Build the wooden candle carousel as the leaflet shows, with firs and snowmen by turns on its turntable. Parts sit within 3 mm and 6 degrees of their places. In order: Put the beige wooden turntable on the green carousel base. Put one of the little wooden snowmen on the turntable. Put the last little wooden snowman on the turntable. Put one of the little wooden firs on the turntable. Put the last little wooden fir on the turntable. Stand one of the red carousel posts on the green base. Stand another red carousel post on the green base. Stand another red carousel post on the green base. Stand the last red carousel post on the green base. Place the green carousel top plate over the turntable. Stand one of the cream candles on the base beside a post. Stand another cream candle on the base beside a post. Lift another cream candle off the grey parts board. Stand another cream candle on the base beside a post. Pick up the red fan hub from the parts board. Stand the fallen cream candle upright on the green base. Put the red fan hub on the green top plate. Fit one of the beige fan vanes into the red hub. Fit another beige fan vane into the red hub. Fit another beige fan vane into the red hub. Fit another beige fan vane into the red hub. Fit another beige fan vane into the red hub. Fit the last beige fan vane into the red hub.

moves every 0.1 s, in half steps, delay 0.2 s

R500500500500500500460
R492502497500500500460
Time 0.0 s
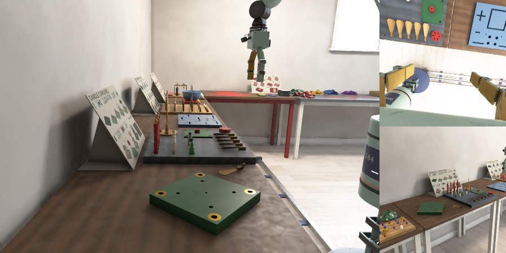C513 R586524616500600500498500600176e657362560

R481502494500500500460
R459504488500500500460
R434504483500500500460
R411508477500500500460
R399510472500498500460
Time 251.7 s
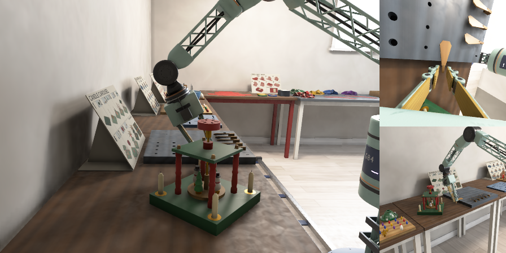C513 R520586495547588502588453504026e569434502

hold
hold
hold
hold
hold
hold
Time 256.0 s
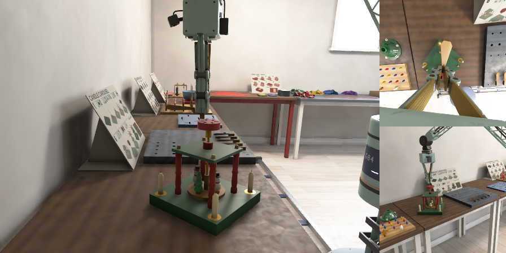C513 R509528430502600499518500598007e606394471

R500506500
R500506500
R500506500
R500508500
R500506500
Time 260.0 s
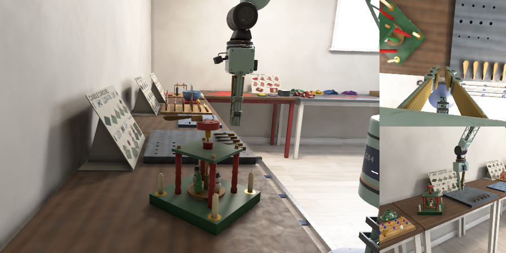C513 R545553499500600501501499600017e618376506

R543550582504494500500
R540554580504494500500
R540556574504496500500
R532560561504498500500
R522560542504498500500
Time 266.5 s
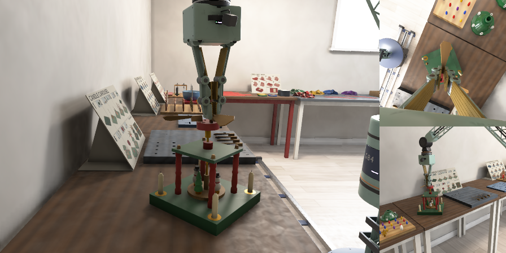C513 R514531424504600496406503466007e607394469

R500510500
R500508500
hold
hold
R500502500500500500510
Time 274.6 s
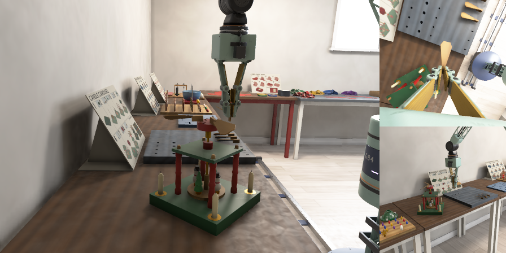C513 R533538476502600505599497512007e619377493

R459460394498566502500
R459460392498562502500
R459464396498556500500
R462474407498544500500
R467484419498534500500
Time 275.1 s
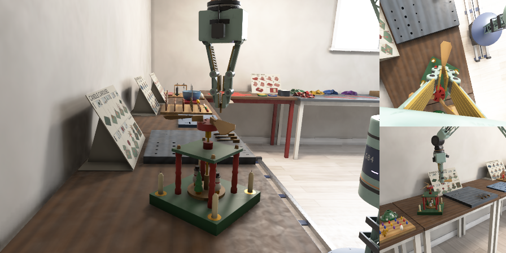C513 R523527451504600504591498458007e616382482

R475498436496524502500
R481512452496518502500
R489522473496510502500
R495522490498504502500
R500512500
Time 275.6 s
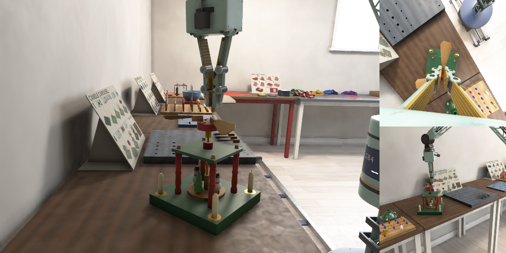C513 R516526433505600503577498436007e610390472

hold
hold
hold
R502504498
R505506493502500502500
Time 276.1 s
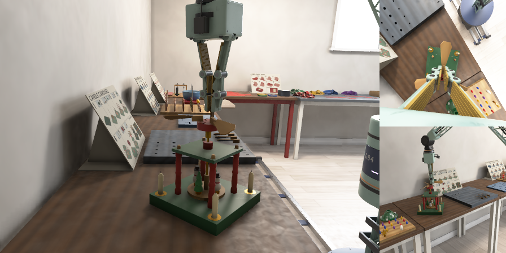C513 R516528433504600502576499436007e610390472

R505508493504500504500
R504508498
R500510502
R500510502
R500510500
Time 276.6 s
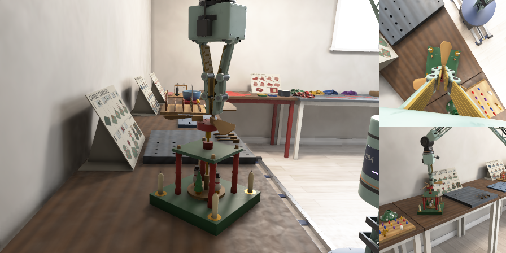C513 R517530432502600504576501436007e611390470

R500510500
R498510500
R498508500
R500508500
R500510500
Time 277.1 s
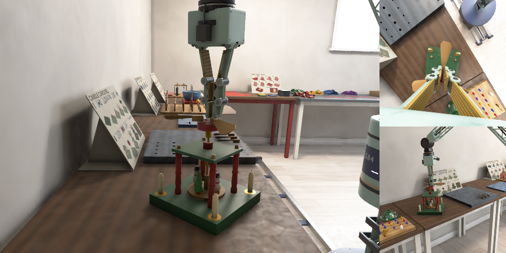C513 R517532432502600504576501436007e610391470

R500508500
hold
R500500500
hold
hold
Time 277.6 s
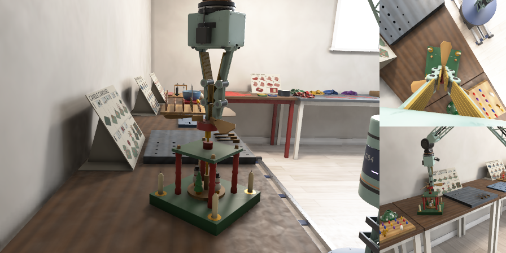C513 R517533432502600504576501436007e609391470

hold
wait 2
R500500500500500500510
R502500500500500500507
hold
R500500500
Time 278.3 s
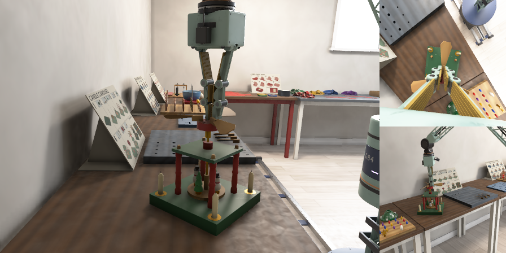C513 R517533432502600504576501436014e609391470

R498494500
R500482502
R500466502498498500500
R500450504498496500500
R506446517498490500500
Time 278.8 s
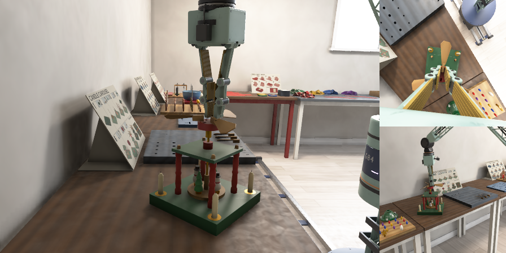C513 R517531432502600504577501436014e610391470

R514454539498484502500
R521474564496474502500
R527494590494464503500
R531512605490458503500
R533520605490454501500
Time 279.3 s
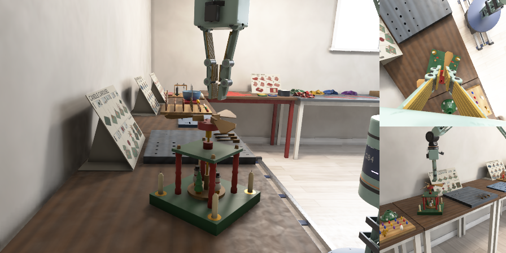C513 R521521445499600501588501452014e619380480

R533526601490450501500
R528528596490448499500
R528528592492448499500
R527530586492448497500
R529530585492448497500
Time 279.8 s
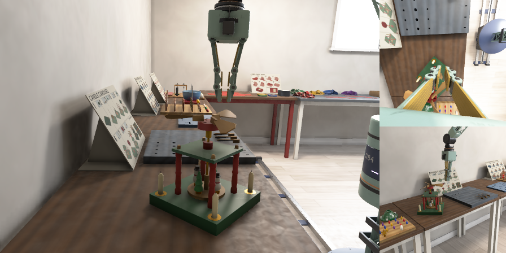C513 R529528472499599489600500497014e623374498

R525530588491448495500
R527532588491444493500
R528536592491442493500
R532540599491436491500
R533544605491432489500
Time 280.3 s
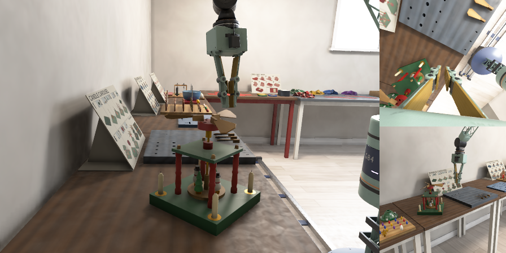C513 R536535493508598482591500541014e620375510

R533546607493432487500
R535548607495434486500
R535548607499436486500
R533548609501438486500
R533552607503442486500
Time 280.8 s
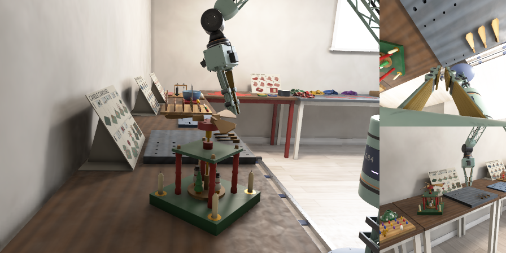C513 R546548524530594485546500589014e606387527

R533554603505448487500
R528554592505456491500
R522552580505464493500
R516550557506474495500
R509546533508482497500
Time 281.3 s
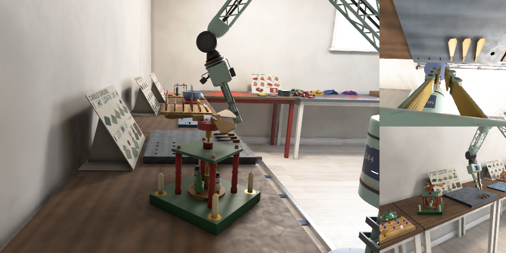C513 R554562550542591498504500600014e596397537

R504536516508490499500
R498524504506494499500
R500512500
hold
hold
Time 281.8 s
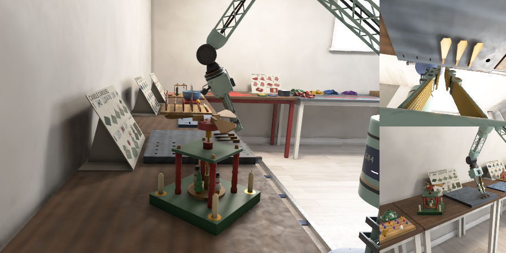C513 R555570554544590505495497600014e591403537

hold
R500512498500500500503
R500526498
R500540498
R500544500
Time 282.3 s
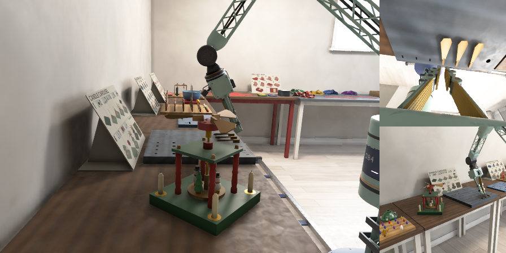C513 R556572554544590505495497600014e591403537

R500536500500500502500
R500524500
R500510500
hold
hold
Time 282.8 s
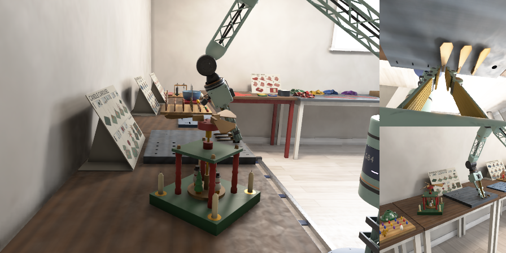C513 R556581554544590505495497600017e586409538

R500498500
R500500500500500500483
hold
R500500500
hold
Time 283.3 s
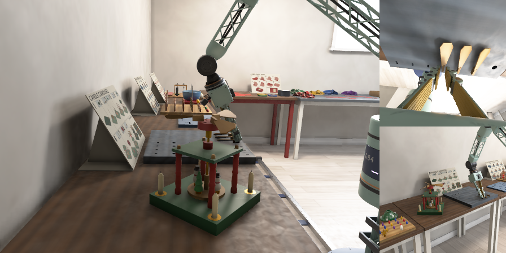C513 R556581554543590505495497600015e586409538

R500496500
R500486500
R500474498
R497456492500498500500
R492444481500496500500
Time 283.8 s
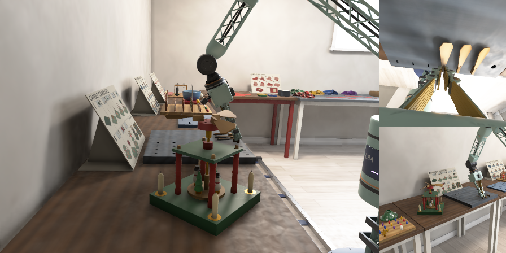C513 R556578554543590505495497600007e588407537

R484436457500494498500
R477436434500492498500
R471440417500488498500
R469442411500486498500
R466446407498486498500
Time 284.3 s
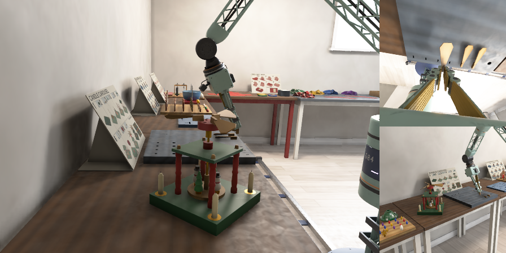C513 R551562541542590508488496599007e594398526

R468448405498486496500
R466448405498484498500
R466450405498482498500
R466450405498482498500
R466452403498482498500
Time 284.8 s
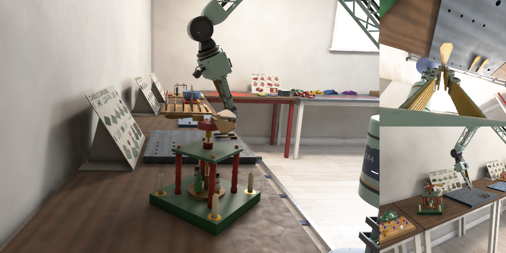C513 R542547516541590515473496596007e597394509

R466452403498482498500
R466452405498480498500
R466454405498480498500
R466456403498480498500
R466456401498480500500
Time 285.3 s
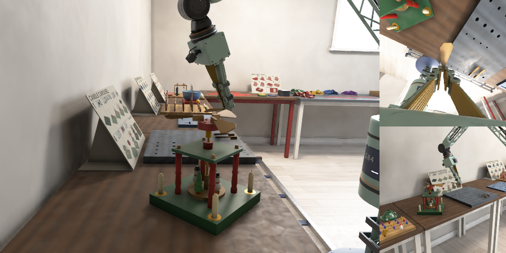C513 R534535493538590521458497591007e599394495

R466458401498480500500
R466460401498480500500
R464462401498482498500
R464462401498482498500
R463464399500482500500
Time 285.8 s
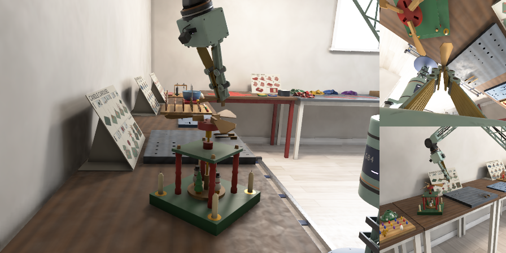C513 R524522464534590527440498580007e598400476

R465468397500484500500
R463474397500484500500
R461484399498484498500
R466498401500486498500
R471520415500490500500
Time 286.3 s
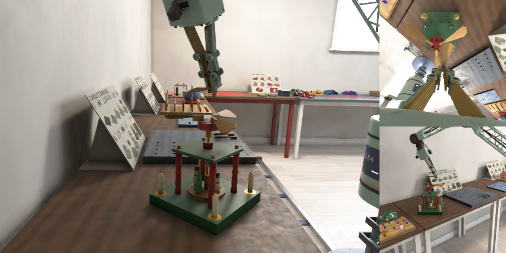C513 R514513438530590532429499570007e594413460

R477540434500492500500
R484552461498494500500
R490556481498496500500
R497542492
R500528496498498502500
